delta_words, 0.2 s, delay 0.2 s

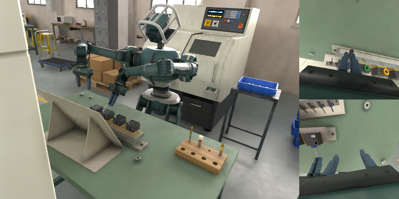R -371 449 1143, -1 100 0, -91 -1 42, 66. L -204 541 1107, -34 82 -46, 81 0 -58, 9. Base. Camera 631, 2 41 91, 100 -6 0

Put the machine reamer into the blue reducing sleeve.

R right 0 L left 6 up 1 near 8 tipaway 0 close 9 B500500500
